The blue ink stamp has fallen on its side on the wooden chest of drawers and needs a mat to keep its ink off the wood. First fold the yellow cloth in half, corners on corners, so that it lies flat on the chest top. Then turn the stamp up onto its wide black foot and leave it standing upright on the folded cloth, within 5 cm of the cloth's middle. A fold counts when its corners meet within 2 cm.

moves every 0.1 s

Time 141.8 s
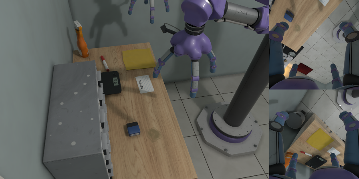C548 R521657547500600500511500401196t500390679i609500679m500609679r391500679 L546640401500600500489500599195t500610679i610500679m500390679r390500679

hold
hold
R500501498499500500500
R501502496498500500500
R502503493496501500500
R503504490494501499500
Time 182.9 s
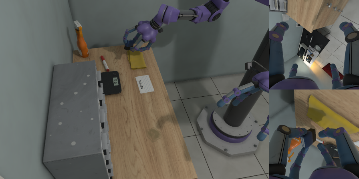C548 R497689509438578511483500401056t500455678i533500675m500530675r453504679 L598657361453582467507541591195t500610679i610500679m500390679r390500679

R510504499513476496500
R510504500513476497500
R510505500513476497500
R510505499513476498500
R510506499513476498500
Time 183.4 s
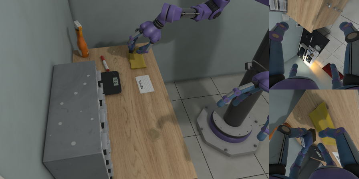C548 R503692508440580502532526409056t500455678i533500675m500530675r453504679 L598657361453582467507541591195t500610679i610500679m500390679r390500679

R509506500512476498500
R508506500511478498500
R507506500509482499500
R505504499506487500500
R503502500503493500500
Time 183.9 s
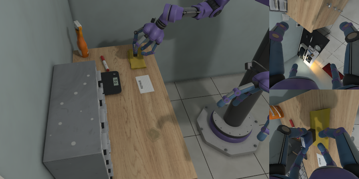C548 R507695508442582496561540431056t500455678i533500675m500530675r453504679 L598657361453582467507541591195t500610679i610500679m500390679r390500679

hold
hold
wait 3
R500499499
hold
hold
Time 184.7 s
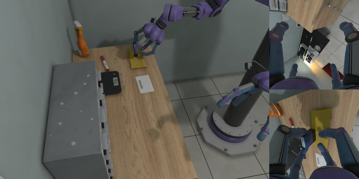C548 R508695507443582495563541434056t500455678i533500675m500530675r453504679 L598657361453582467507541591195t500610679i610500679m500390679r390500679

hold
R500507500
R501514500
R501517500
R500515501
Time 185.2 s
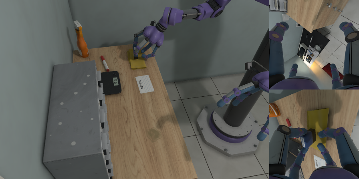C548 R508700507443582495563541434056t500455678i533500675m500530675r453504679 L598657361453582467507541591195t500610679i610500679m500390679r390500679

R500512500
R501509500
R501505500
hold
R500501500
hold
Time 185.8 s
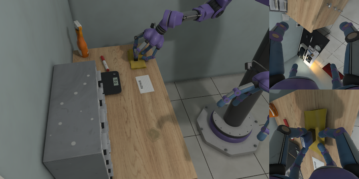C548 R508704507442582495563541434056t500455678i533500675m500530675r453504679 L598657361453582467507541591195t500610679i610500679m500390679r390500679

Rt500506498r510496497
Rt500502499r503498499
R500500500t500499500i501500500m500501500r499500500
Rt500497500i504500500m500504500r496499500
Rt500496500i505500500m500505500r496499500
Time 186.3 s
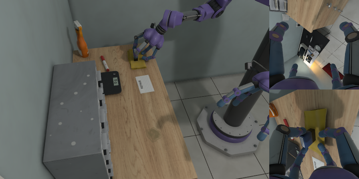C548 R508703507442582495563541434061t500451679i534500675m500532675r450504679 L598657361453582467507541591195t500610679i610500679m500390679r390500679

hold
hold
Rr501500500
Rt500495500i513500502m500515502r496499500
R500498500t500496500i515500503m500518503r496498500
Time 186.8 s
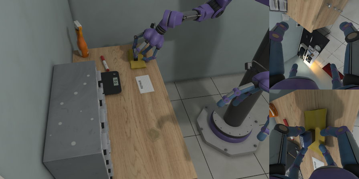C548 R508704507443582495563541434075t500447679i543500676m500541676r447503679 L598657361453582467507541591195t500610679i610500679m500390679r390500679

R500497500i514500503m500516503r496497500
R500495500t500493500i514500502m500515502r493498500
R500493500t500495500i509500501r495498500
R500485500t500493500i509500500m500510501r493499500
R502475500t500495500i506500500r495499500
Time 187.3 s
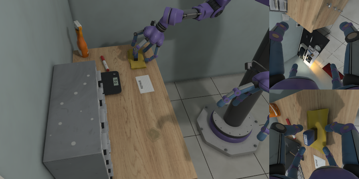C548 R508698507442582495563541434102t500439679i560500679m500561679r439500679 L598657361453582467507541591195t500610679i610500679m500390679r390500679

R510466503i505500500m500505500r496500500
R518461506
R527462508501500499500
R531466509
R528473508
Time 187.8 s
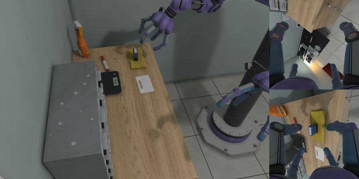C548 R520679511442582496563541434109t500436679i564500679m500564679r437500679 L598657361453582467507541591195t500610679i610500679m500390679r390500679

R522480507
R512489504
R504496501
hold
hold
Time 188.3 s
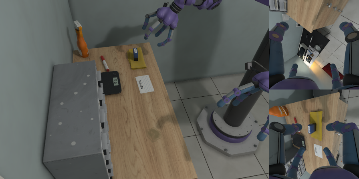C548 R525675512443582496564541434109t500436679i564500679m500564679r437500679 L598657361453582467507541591195t500610679i610500679m500390679r390500679

hold
hold
hold
hold
hold
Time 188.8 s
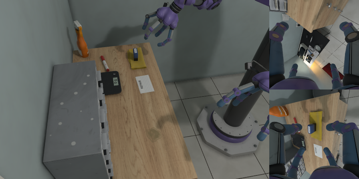C548 R525675512443582496564541434109t500436679i564500679m500564679r437500679 L598657361453582467507541591195t500610679i610500679m500390679r390500679

hold
hold
hold
hold
hold
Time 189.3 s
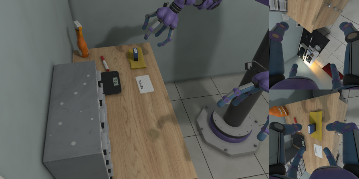C548 R525675512443582496564541434109t500436679i564500679m500564679r437500679 L598657361453582467507541591195t500610679i610500679m500390679r390500679

done
